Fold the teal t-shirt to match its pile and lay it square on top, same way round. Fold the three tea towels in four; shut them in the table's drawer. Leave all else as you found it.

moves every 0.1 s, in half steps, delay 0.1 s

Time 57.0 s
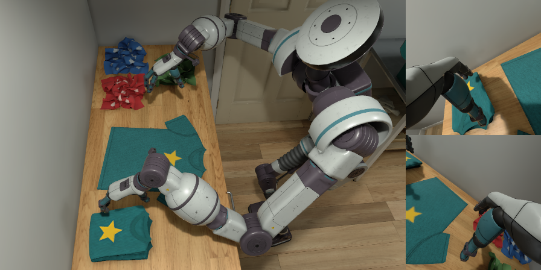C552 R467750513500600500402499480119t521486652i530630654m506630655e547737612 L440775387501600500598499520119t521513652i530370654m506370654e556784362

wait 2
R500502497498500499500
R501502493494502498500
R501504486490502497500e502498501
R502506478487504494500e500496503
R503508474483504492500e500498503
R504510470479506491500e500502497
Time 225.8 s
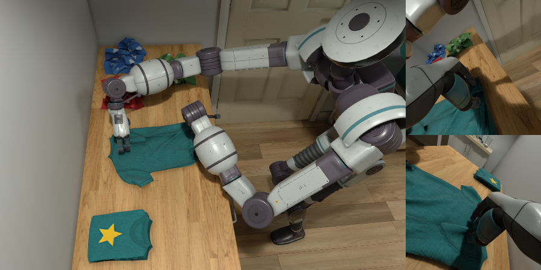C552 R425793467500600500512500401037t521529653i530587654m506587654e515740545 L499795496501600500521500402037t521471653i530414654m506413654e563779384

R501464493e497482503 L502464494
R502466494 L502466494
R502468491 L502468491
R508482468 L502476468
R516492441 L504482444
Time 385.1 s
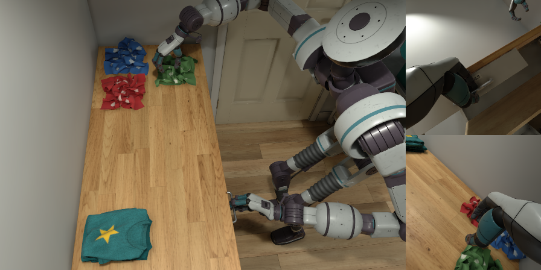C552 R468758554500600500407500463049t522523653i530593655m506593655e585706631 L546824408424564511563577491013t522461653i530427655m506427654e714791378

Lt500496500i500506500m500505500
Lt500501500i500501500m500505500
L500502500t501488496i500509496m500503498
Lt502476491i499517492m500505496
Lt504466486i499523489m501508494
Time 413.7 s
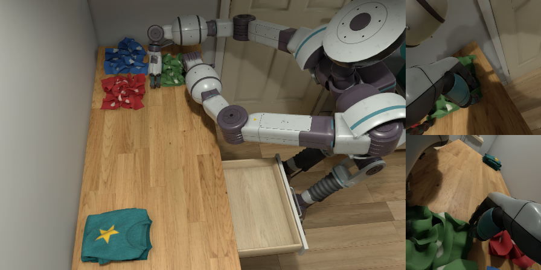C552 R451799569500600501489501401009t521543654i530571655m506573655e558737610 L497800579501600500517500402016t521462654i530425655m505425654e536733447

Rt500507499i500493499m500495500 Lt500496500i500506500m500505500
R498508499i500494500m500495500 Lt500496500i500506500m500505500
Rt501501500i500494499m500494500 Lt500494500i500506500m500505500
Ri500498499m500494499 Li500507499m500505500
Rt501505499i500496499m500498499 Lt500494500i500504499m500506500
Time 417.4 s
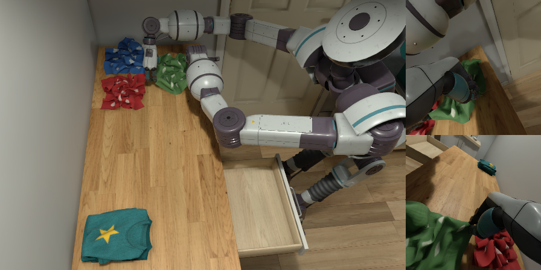C552 R446783561500600499489499401000t521546654i531563655m505563654e553735608 L499783571499600500523500403000t521454654i531437655m507437655e531723435

R482464468 L509466469500496497500
R481466469 L507466469
R481466469 L507466469500496500500
R483468471 L507468472e492476468
R489478481e486490492 L507478482
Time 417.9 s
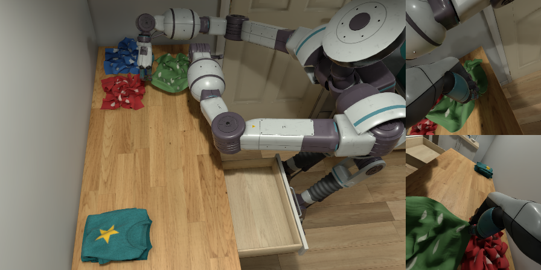C552 R441774553500600499489499401000t521546654i531563655m505563654e547734603 L501775563500600500526500404000t521454654i531437655m507437655e529719425

hold
hold
L499502502
hold
hold
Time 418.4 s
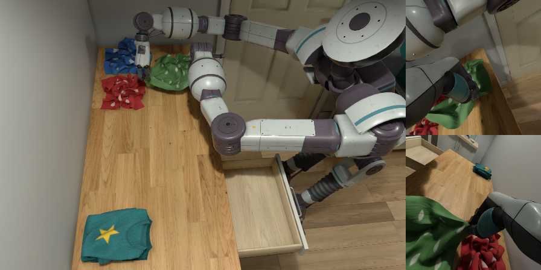C552 R440771551500600499489500401000t521546654i531563655m505563654e545732602 L502772561500600500527500404000t521454654i531437655m507437655e528717423

hold
R500500500
hold
L498502499
hold
hold
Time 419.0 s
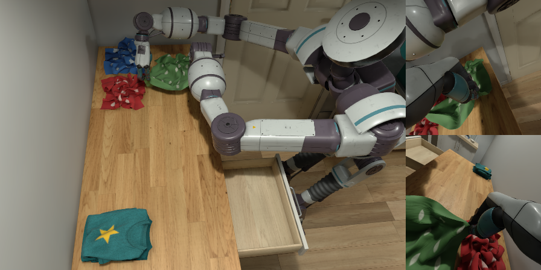C552 R440771551500600499489499401000t521546654i531563655m505563654e545732602 L502772561500600500527500404000t521454654i531437655m507437655e528717423

hold
R501498496 L504496495
R504486473 L510484472
R505474445 L518472443500498500500
R506464428 L522464425
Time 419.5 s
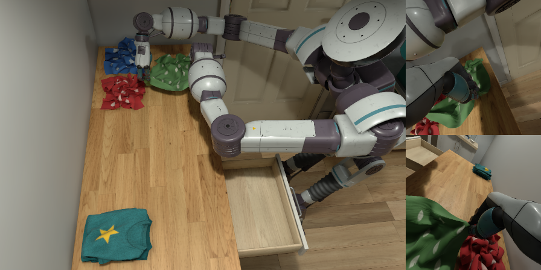C552 R440769548500600499489499401000t521546654i531563655m505563654e545732601 L503770558500600500527500404000t521454654i531437655m507437655e528716420

R506464425500498500500 L524462422e499478422
R508464429 L525464425e501476426
R508468432 L525464428e504478428
R508466432500500500500 L525464428e506480428
R505464430 L523462426e509478428
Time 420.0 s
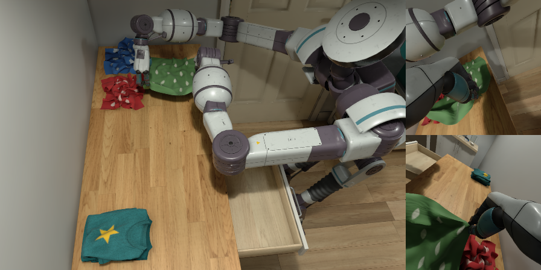C552 R443761529500600500490500401000t521546654i531563655m505563654e541732597 L509761538499600501528501404000t521454654i531437655m507437655e528712400

R506464428 L523464424
R506466428 L522464425
R508466429e478490477 L523466426
R507466431 L523464426
R508466432 L523464426
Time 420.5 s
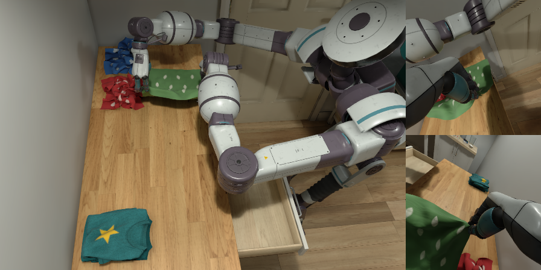C552 R444752513500600500490500401000t521546654i531563655m505563654e535731591 L514753521499600501528501404000t521454654i531437655m507437655e532707381

R509468435 L522466431e521478435
R504480457 L514478454
R501492483
R499500502
hold
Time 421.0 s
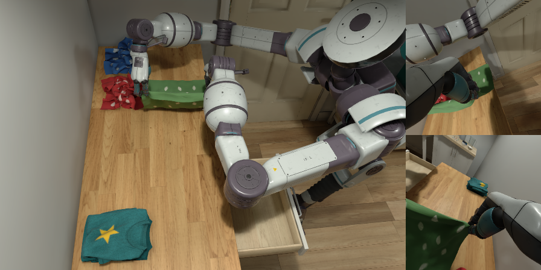C552 R446746500500600500490500401000t521546654i531563655m505563654e531730586 L518746507500600501528501404000t521454654i531437655m507437655e536704368

L500500503498500499500
hold
R501500496
hold
R501500498
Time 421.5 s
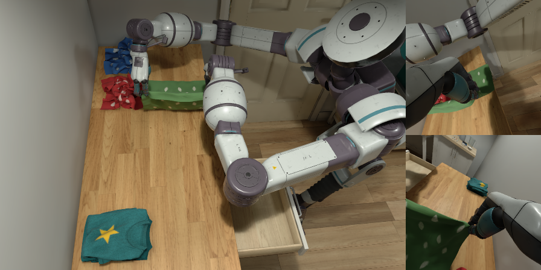C552 R446746500500600500490500401000t521546654i531563655m505563654e531730586 L518746508500600500528500404000t521454654i531437655m507437655e536703369

hold
L500500500
hold
hold
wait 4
R503514477 L506516477500502500500
